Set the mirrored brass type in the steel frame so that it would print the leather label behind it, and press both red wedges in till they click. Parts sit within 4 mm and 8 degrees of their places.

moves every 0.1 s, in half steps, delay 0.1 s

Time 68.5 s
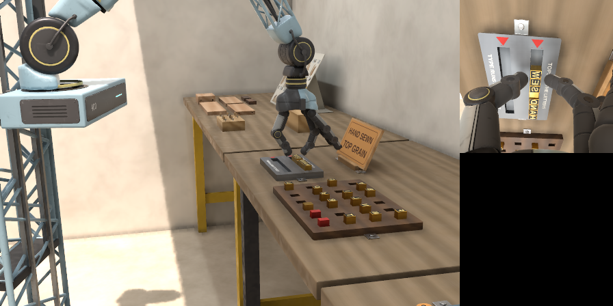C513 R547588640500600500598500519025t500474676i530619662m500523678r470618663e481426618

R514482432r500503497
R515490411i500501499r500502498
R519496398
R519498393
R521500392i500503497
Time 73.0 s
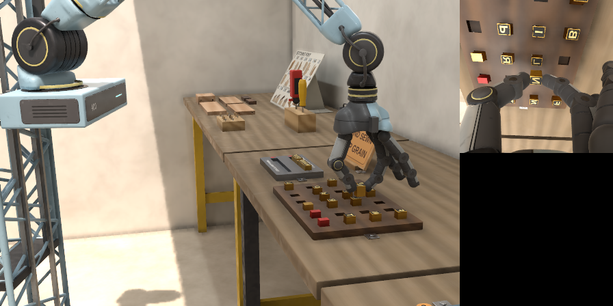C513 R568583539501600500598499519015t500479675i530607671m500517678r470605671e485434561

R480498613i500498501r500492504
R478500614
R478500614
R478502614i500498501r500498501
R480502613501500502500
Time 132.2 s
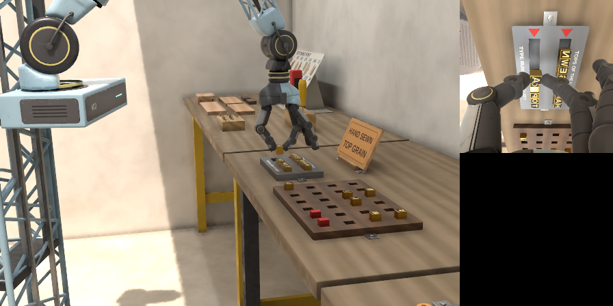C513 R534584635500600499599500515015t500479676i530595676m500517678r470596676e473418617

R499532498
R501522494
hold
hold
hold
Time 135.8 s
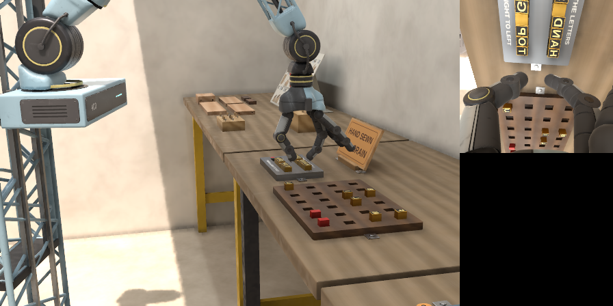C513 R547583601501600500598499519026t500474676i530624657m500523678r470624657e479421594

R537504402i500501499
R537502402i500503497
R537502400i500503497
R537502400i500505496
R535502404i500503497
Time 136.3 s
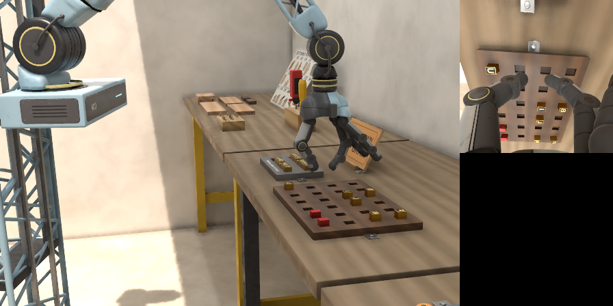C513 R559583571500600500598500519026t500474676i530620661m500523678r470624657e483427575

R531506414
R526508428i500504496
R519514448i500503497
R512514469
R505510486
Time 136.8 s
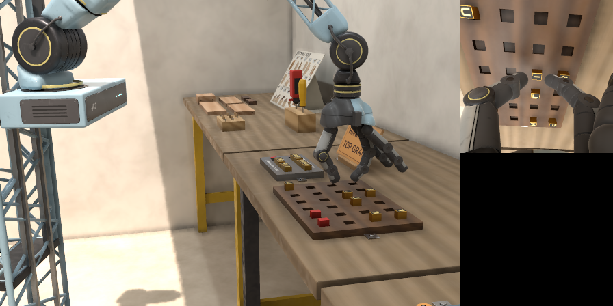C513 R566584553500600500598500519026t500474676i530620661m500523678r470624657e486433567

R500506497i500503497
R501502502
Ri500503497
Ri500503497
Ri500503497
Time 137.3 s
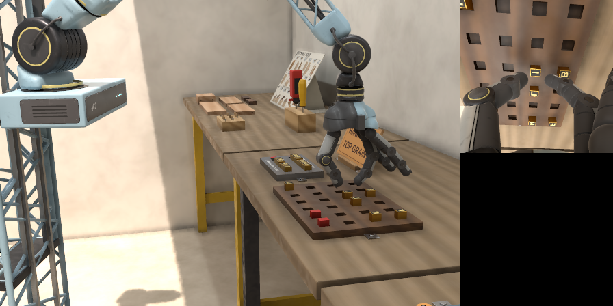C513 R567585552501600500598499519026t500474676i530617663m500523678r470624657e487434566

R500510500i500503497
R500528500i500504496
R500536500
R500530500i500506495
R498520501t500503500i500509492m500497500
Rt500505500i500509492m500496500
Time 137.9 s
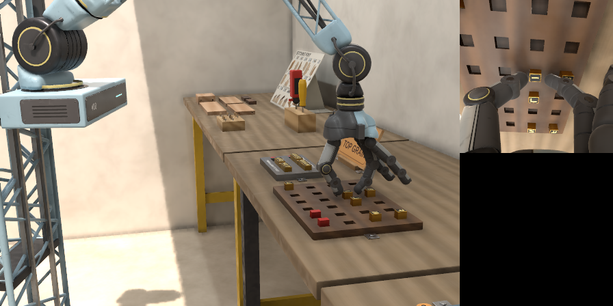C513 R567591552500600500598500519026t500474676i530616665m500523678r470624657e489437565

R500506500m500496500
Rt500505500m500496500
Rt500505500m500496500
Rt500501500m500499500
R502504499500500500500t500503499i500503497m500495498r500498502
R502496499t500506497i500499500m500491496r500494505
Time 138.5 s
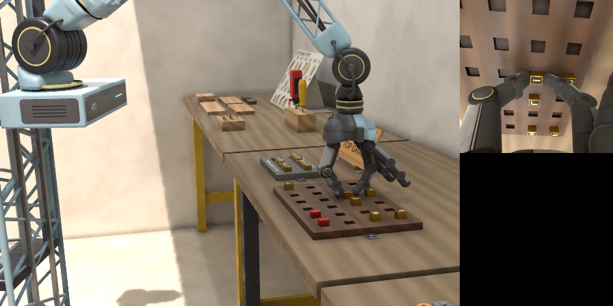C513 R566592552500600500598500519017t500479676i530620661m500519678r470624657e489438565

R500484500t500507497i500495504m500489496r500493506
R498470507500500500500t500507497i500494505r500492506
R493460518t500507497i500495503m500489496r500492506
R486464535t500507498i500497502r500492506
R479474556i500497502r500492505
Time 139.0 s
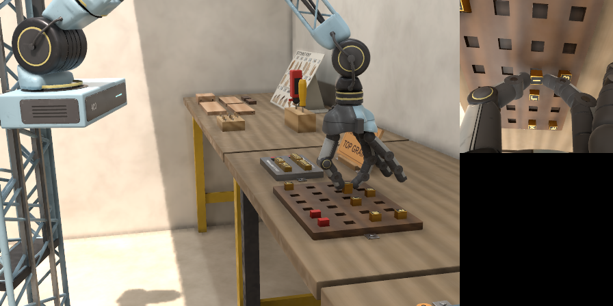C513 R566585554500600500598500519015t500480675i530610668m500518678r470614665e486432568

R473486578i500493504r500492505
R467492595i500495503r500492505
R463496603i500496502r500492505
R461498604i500496502r500492504
R461502604i500495502r500493504
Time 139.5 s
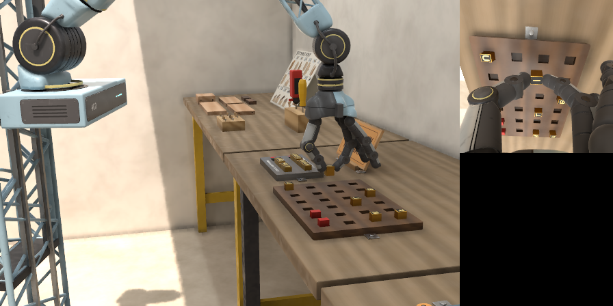C513 R558582574500600500598500519015t500480676i530605672m500518678r470603672e482425579

R461502604i500495502r500494503
R462502606i500495502
R462500606i500495502
R461502604
R461502604
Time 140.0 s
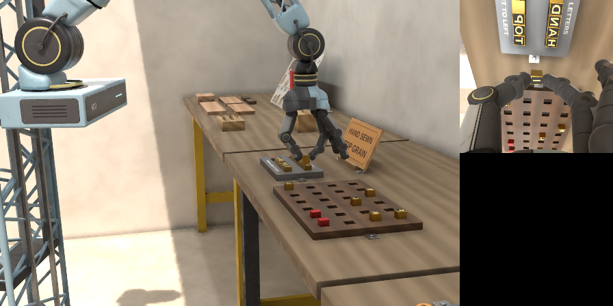C513 R546582605500600500598500519015t500480676i530596675m500518678r470595676e478419599

R462502606
R462500606
R465504599
R469506586
R476512565
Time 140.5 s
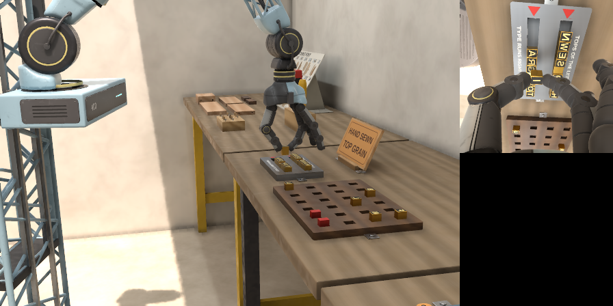C513 R537582630500600500598500519015t500480676i530595676m500518678r470595676e474418612

R484516542
R491524522
R498532504
R499528496
R501514494
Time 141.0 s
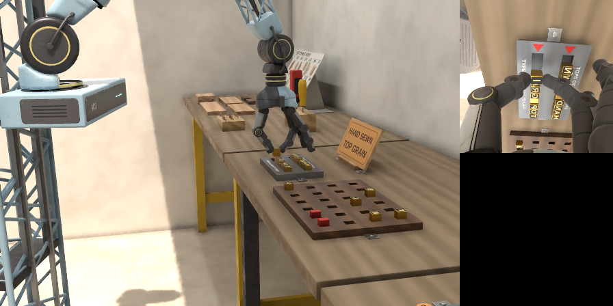C513 R533587640500600500598500519015t500480676i530595676m500518678r470595676e475420619

hold
hold
hold
R500502500
R500506497
R500510497
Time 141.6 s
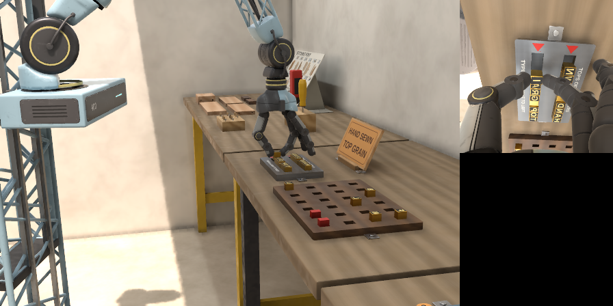C513 R533589640500600500598500519015t500480676i530595676m500518678r470595676e476421619

R500512497
R500510500
R500508500
R500504497
R499504496
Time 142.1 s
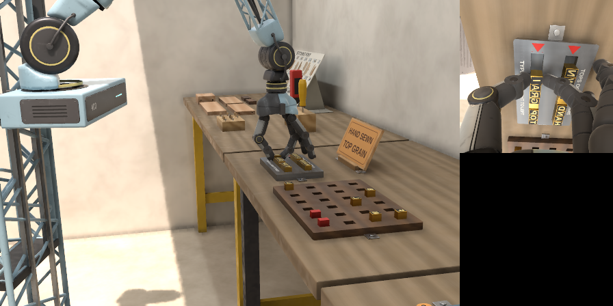C513 R533591639500600500598500519015t500480676i530595676m500518678r470595676e478423619

Rt500503499m500494498
R499504498t500499500m500499500
Rm500501500
hold
R502502499t500499500m500501500
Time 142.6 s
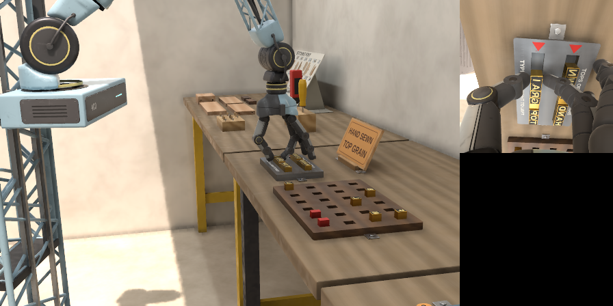C513 R533592639500600500598500519018t500478676i530595676m500520678r470595676e478423619

Rm500501500
R500502500t500496500m500503500
Rm500502500
Ri500504498r500504498
R500496500i500515492m500501500r500516491
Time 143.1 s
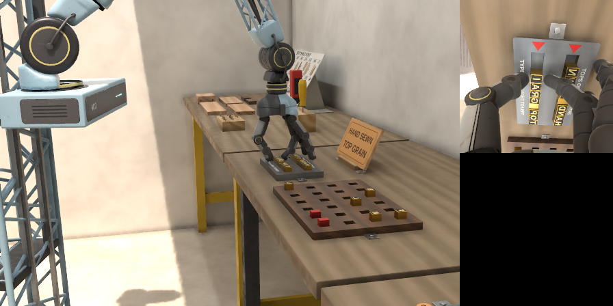C513 R533592639500600500598500519024t500475676i530595676m500522678r470595676e478423619

R500484500i500517491r500517491
R501474494i500516490m500501500r500516490
R505470484i500514490m500501500r500514490
R511474464i500512491
R517480442i500509493r500509493
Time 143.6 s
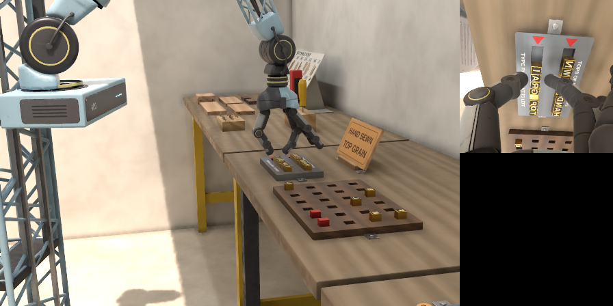C513 R534586636500600500598500519025t500474676i530617663m500523678r470618663e475420617

R523486420i500505496
R529492406r500503497
R532498396
R531502392
R531502392
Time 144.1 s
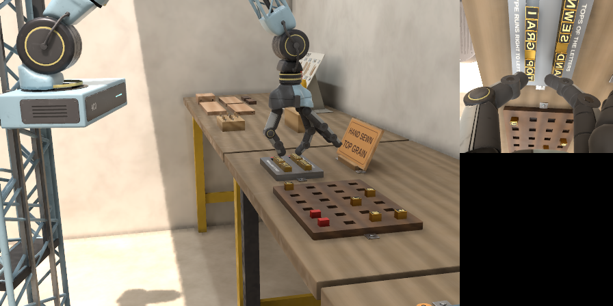C513 R541583613500600500598500519026t500474676i530625657m500524678r470624657e476418603

R532502393
R532502393
R532502393
R532502393
R532502393
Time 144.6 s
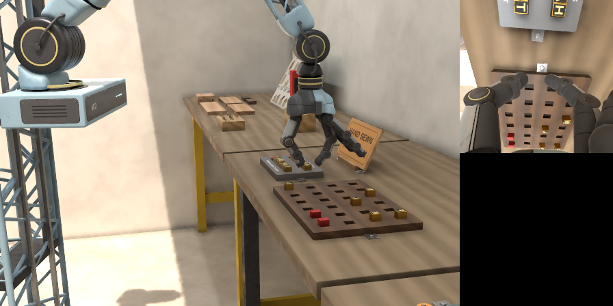C513 R550583585500600500598500519026t500474676i530625657m500524678r470624657e480422586

R532502393
R532502393
R532502393
R533502395
R531504394
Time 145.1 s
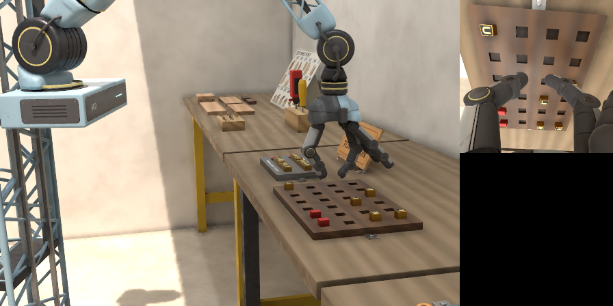C513 R560583556500600500598500519026t500474676i530625657m500524678r470624657e482428570

R532502393
R532502393
R532502393
R530504400
R525508414
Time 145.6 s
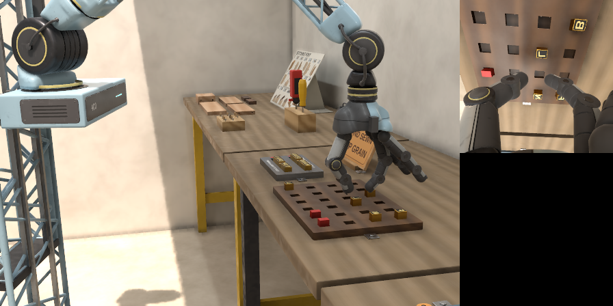C513 R569583525500600500598500519026t500474676i530625657m500524678r470624657e486439552

R521512434
R514516455
R508514477
R503506490
hold
